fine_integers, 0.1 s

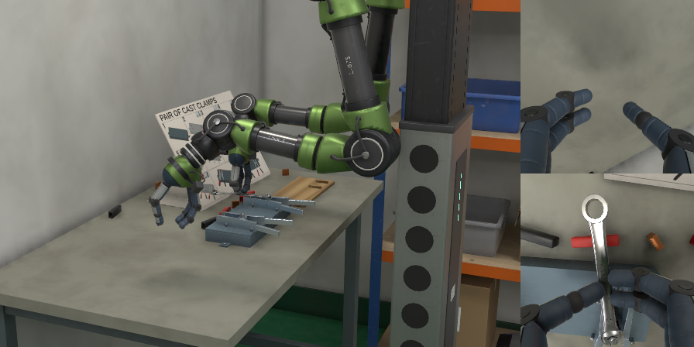R 437 -123 862, -3 7 -100, 16 -99 -7, 4, tips 0 -11 129, 12 10 131, -12 10 131. L 411 295 928, 25 6 -97, 60 78 20, 34, tips 0 26 146, 12 -25 147, -12 -25 147. Base. Camera -484 1830 1549, 39 -88 -28, -92 -40 0
43669,-12330,86235,-30643,-2441,321,394,0,-1136,12903,1151,950,13075,-1152,984,13061,41143,29521,92811,9638,27486,2042,3404,0,2622,14581,1151,-2489,14704,-1152,-2495,14651,0,0,0

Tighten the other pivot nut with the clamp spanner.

43802,-13602,86280,-30701,-34,127,0,0,1057,11113,1151,-826,11795,-1151,-825,11751,41142,29508,92813,9636,27479,2050,3415,0,2649,14570,1152,-2459,14698,-1151,-2556,14689,8,-2,0
